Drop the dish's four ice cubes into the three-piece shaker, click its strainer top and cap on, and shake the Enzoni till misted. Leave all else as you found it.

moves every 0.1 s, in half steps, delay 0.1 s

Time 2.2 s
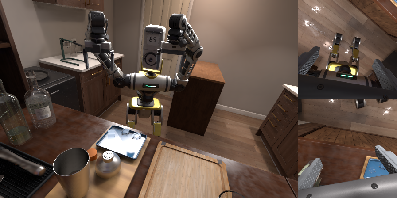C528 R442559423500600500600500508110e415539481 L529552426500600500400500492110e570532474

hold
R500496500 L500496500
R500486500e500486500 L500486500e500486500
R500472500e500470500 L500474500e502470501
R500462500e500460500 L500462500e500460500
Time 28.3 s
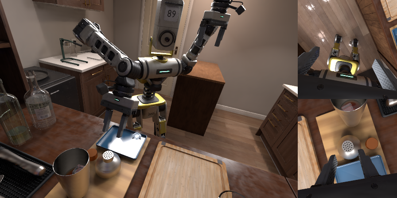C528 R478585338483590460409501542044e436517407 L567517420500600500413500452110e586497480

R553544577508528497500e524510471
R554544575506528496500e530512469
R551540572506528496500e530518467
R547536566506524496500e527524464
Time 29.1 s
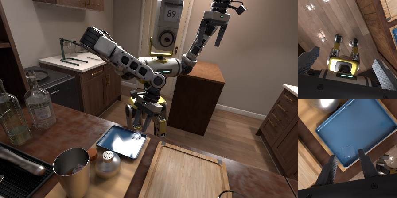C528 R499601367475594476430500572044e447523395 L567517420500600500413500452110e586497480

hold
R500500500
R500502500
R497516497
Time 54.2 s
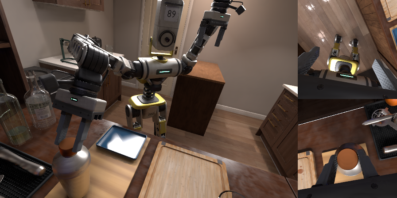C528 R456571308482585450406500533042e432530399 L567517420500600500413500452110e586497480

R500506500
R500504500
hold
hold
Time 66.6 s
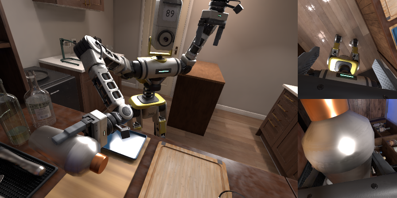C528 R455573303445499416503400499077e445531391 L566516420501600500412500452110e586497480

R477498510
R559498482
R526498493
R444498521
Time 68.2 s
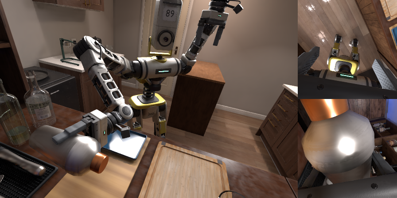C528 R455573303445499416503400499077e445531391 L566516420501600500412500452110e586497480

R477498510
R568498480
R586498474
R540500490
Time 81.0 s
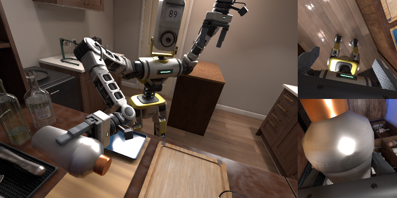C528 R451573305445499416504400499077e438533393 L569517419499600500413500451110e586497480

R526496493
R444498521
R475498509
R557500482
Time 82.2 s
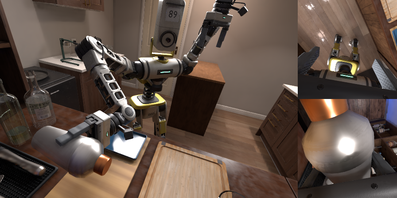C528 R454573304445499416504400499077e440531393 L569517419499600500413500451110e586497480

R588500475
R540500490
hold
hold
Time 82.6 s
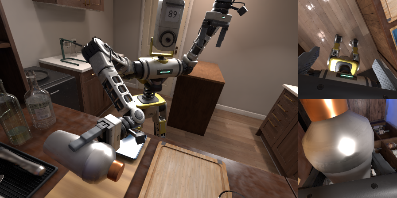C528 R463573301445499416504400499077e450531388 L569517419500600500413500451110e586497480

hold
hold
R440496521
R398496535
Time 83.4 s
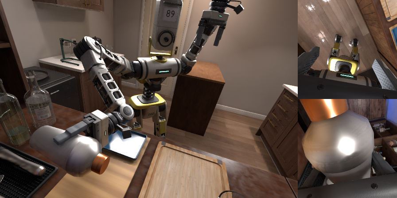C528 R456573303445499416503400499077e445531390 L567517420500600500412500452110e586497480

R475498509
R559498481
R526498493
R444498521
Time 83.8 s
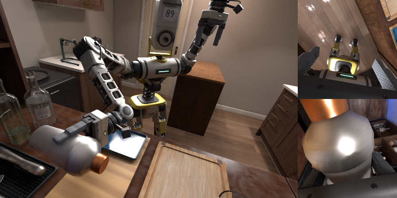C528 R453573304445499416503400499077e445531390 L565516420501600500412500452110e585497480

R477498510
R559500482
R526498493
R444498521
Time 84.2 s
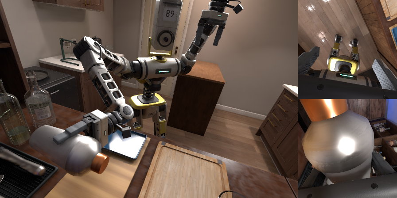C528 R453573304445499416503400499077e445531390 L565516420501600500412500452110e585497480

R475498509
R557500482
R526498493
R444498521
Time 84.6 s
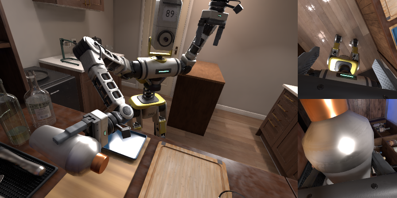C528 R455573303445499416503400499077e445531390 L566516420501600500412500452110e585497480

R476498507
R559498482
R526498493
R444498521
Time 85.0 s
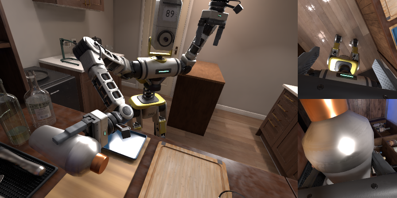C528 R455573303445499416503400499077e445531391 L566516420501600500412500452110e585497480

R476498507
R559498482
R526498493
R444500521e434508530
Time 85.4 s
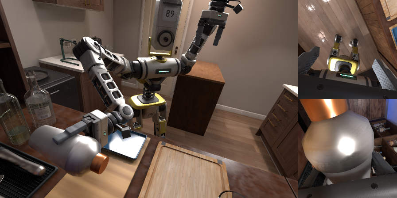C528 R455573303445499416503400499077e445532390 L566516420501600500412500452110e585497480

R475498509
R559498482
R527498491
R445500519
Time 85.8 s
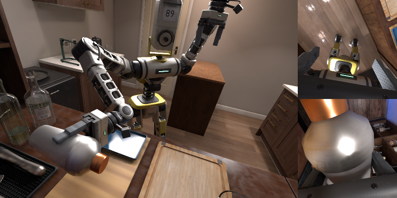C528 R455573304445499417503400499077e444532390 L566516420501600500412500452110e586497480

R475498509
R559498482
R526498493
R445498519
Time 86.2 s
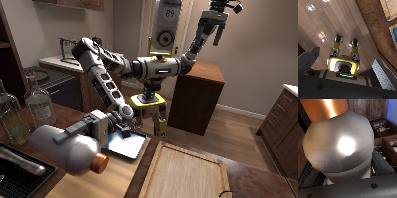C528 R455573303445499417503400499077e444532390 L566516420501600500412500452110e586497480

R475498509
R559498482
R526498493
R444498521
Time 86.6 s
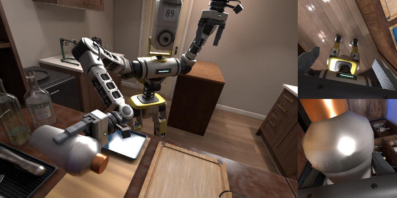C528 R455573303445499417503400499077e444532390 L566516420501600500412500452110e586497480

R475498509
R559500482
R526498493
R445498519
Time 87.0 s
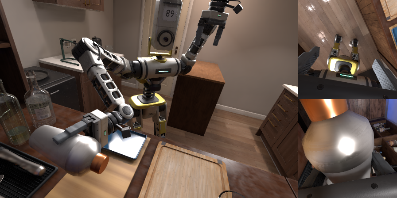C528 R455573303445499417503400499077e444532390 L566516420501600500412500452110e586497480

R475498509
R557500482
R526498493
R444498521
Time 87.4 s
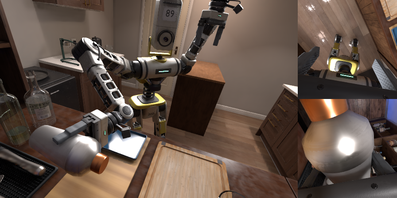C528 R455573303445499417503400499077e444532390 L566516420501600500412500452110e586497480

R475498509
R559500482
R526498493e510504491
R444498521
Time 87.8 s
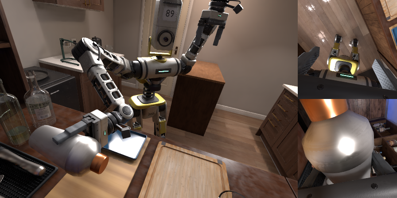C528 R455573303445499416503400499077e444532390 L566516420501600500412500452110e586497480

R475498509
R559498482
R527498491
R445500519e457486532
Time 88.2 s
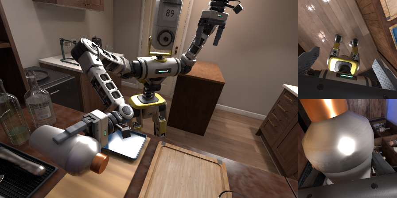C528 R455573303445499416503400499077e443533390 L566516420501600500412500452110e586496481

R475498509e501484509
R558496484
R526498493
R442500520
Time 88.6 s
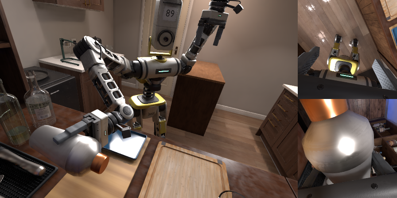C528 R456573303445499416503400499077e445531390 L566516420501600500412500452110e586496481

R475498509
R566498479
R586498472
R540500490
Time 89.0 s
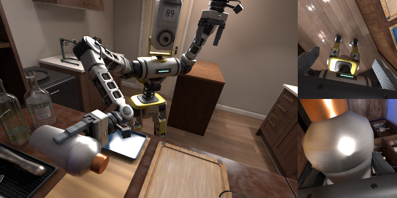C528 R456573303445499416503400499077e446531390 L566516420501600500412500452110e586496481

hold
hold
R503498499
hold
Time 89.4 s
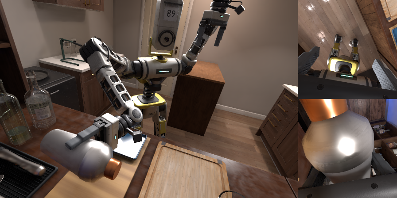C528 R461573302445499416503400499077e449531389 L567517420500600500412500452110e586496480

R468496511
R408496532
R433498523
R537500489
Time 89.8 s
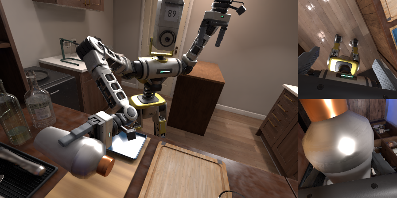C528 R452573305445499416504400499077e441531393 L568517420500600500413500452110e586496480

R559496481
R471498512
R445498519
R530500490
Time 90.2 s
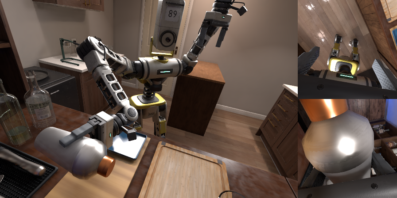C528 R453572304445499416504400499077e441531392 L569517419499600500413500451110e586496480

R559496482
R476498512
R447498520
R528500490
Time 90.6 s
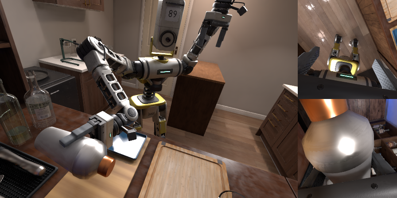C528 R454573304445499416504400499077e441531392 L569517419499600500413500451110e586497480

R557496482
R477498510
R447498520
R527500491
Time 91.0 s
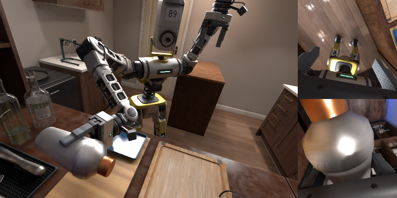C528 R454573304445499416504400499077e441531392 L569517419499600500413500451110e586497480

R557496482
R477498510
R447498520
R527500491
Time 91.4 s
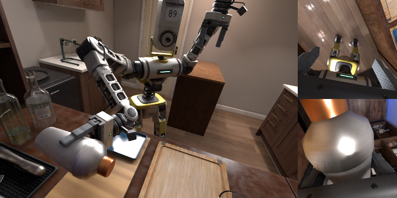C528 R454573304445499416504400499077e441531392 L569517419499600500413500451110e586497480

R555496481
R477498510
R447498520
R527500491
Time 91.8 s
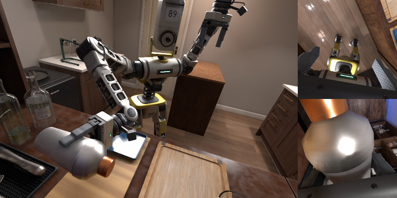C528 R454573304445499416504400499077e441531392 L569517419499600500413500451110e586497480

R556496484
R476498512
R448498518
R527500491
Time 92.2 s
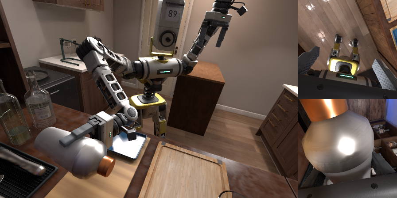C528 R454573304445499416504400499077e441531392 L569517419499600500413500451110e586497480

R557496482
R475498509
R447498520e445510524
R528500494e528506483
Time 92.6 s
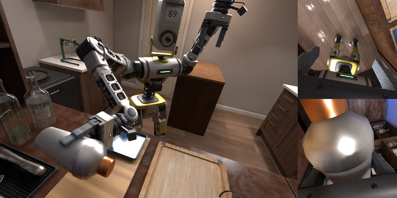C528 R454572304445499416504400499077e441532392 L569517419499600500413500451110e586497480

R554498483
R475498509
R448496518
R529498492
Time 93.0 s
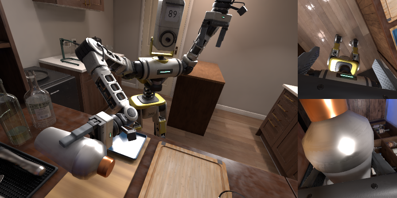C528 R454573304445499416504400499077e440532392 L569517419499600500413500451110e586497480

R554498483
R475498509
R447498520
R529500492
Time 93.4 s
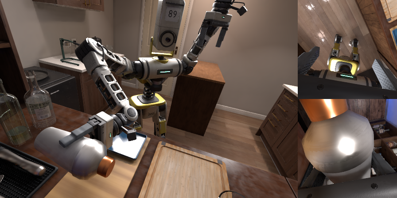C528 R454572304445499416504400499077e440532392 L569517419499600500413500451110e586497480

R554498483
R475498509
R447498520
R529498492
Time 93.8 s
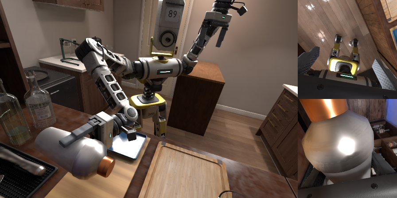C528 R457573303445499416504400499077e440532392 L569517419500600500413500451110e586497480

R554496483
R475498509
R447498520
R529500492
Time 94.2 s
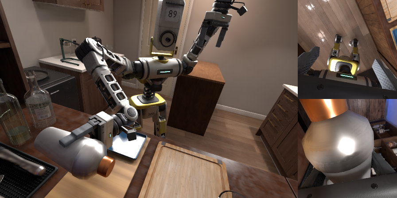C528 R454572304445499416504400499077e440532392 L569517419499600500413500451110e586497480

R555498481
R475498509
R447496520
R528498494
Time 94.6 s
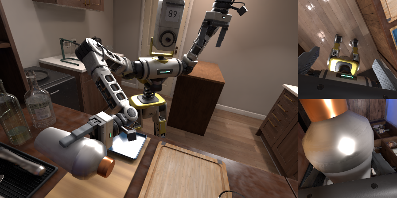C528 R454573304445499416504400499077e440533392 L569517419499600500413500451110e586497480

R554498483
R475500509
R448498518e447508524
R529498492
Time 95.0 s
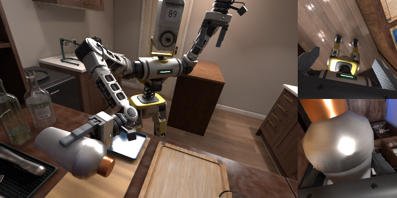C528 R454573304445499416504400499077e440533392 L569517419499600500413500451110e586497480

R554496483
R477498510e480488518
R448498518e469484524
R529498492
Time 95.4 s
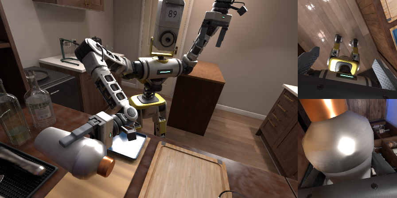C528 R454573304445499416504400499077e440532392 L569517419499600500413500451110e586497480

R588498473e570506463
R566500481
hold
hold
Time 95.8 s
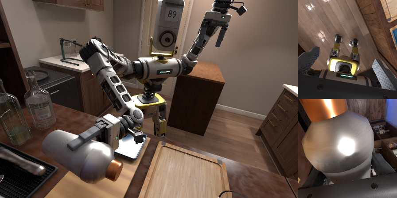C528 R462573301445499416504400499077e448532388 L569517419500600500413500451110e586497480

hold
hold
R441498519
R398498535
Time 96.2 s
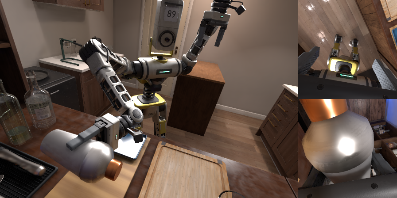C528 R461573302445499416503400499077e448532388 L567517420500600500412500452110e586497480

R472498510
R566496479
R526496493
R442498522
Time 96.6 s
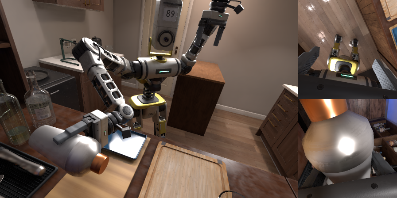C528 R456573303445499416503400499077e444532390 L567517420500600500412500452110e585497480

R476498507
R559500481
R526498493
R444498521
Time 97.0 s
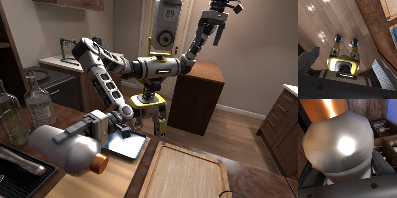C528 R455573303445499417503400499077e444532390 L566516420500600500412500452110e585497480

R477498508
R559498481
R526498493
R444498521
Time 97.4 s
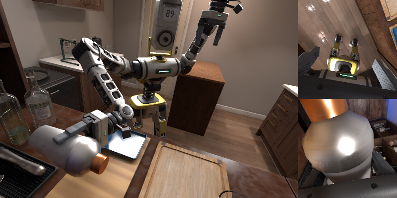C528 R455573303445499417503400499077e444532390 L566516420501600500412500452110e585497480

R475498509
R559498482
R526498493
R444498521
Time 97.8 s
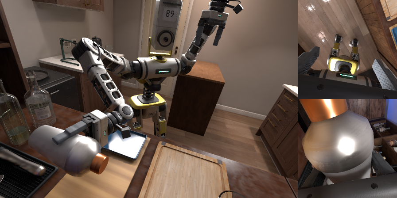C528 R455573303445499416503400499077e444532390 L566516420501600500412500452110e585497480

R475498509
R559500482
R526498493
R445498519e434510530
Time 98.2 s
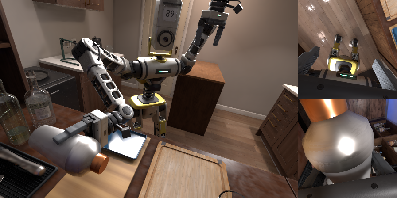C528 R455573303445499416503400499077e444532390 L566516420501600500412500452110e585497480

R475498509
R557500482
R527498491
R447498520e458486531
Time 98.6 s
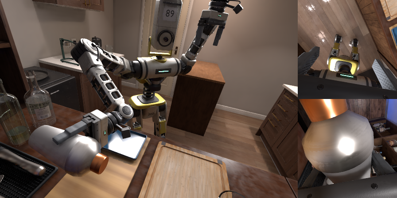C528 R452573304445499416503400499077e443533390 L565516420501600500412500452110e586497480

R475498509e501482509
R556498484
R526498493
R444498521
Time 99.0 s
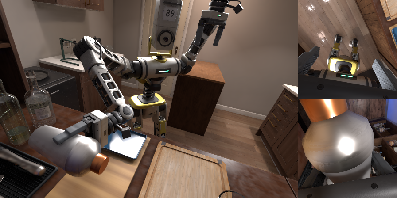C528 R455573303445499416503400499077e445531390 L566516420500600500412500452110e586496481

R475498509
R559498482
R526498493
R444498521
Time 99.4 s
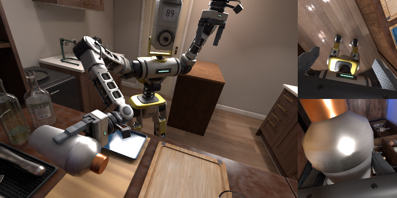C528 R455573303445499416503400499077e445531390 L566516420501600500412500452110e586496481

R475498509
R557498482
R526498493
R445500519
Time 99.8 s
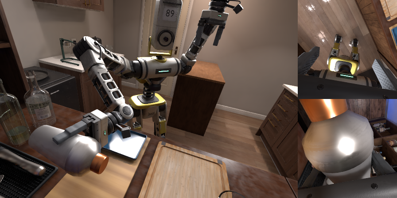C528 R455573303445499416503400499077e445531390 L566516420501600500412500452110e586496481

R477498508
R559498482
R526498493
R444498521
